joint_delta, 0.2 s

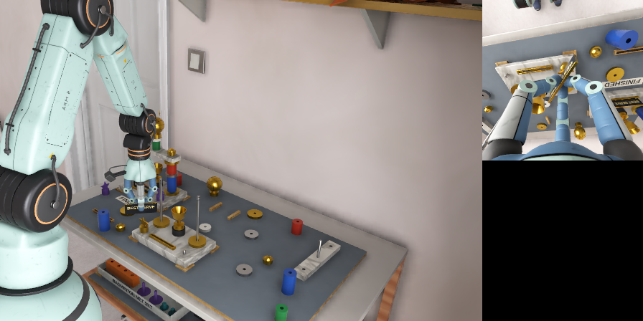R joints -15 14 132 -4 27 -32, 324 95 137, 0 1 -100, 63 78 0, 1, tips 0 -11 147, 6 4 146, -7 4 145. Torso joints 278. Base. Camera -351 -727 754, 74 53 -41, 60 -80 6

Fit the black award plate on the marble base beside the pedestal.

R522499507493493578499t500513493i494489494m505491495 B500500500
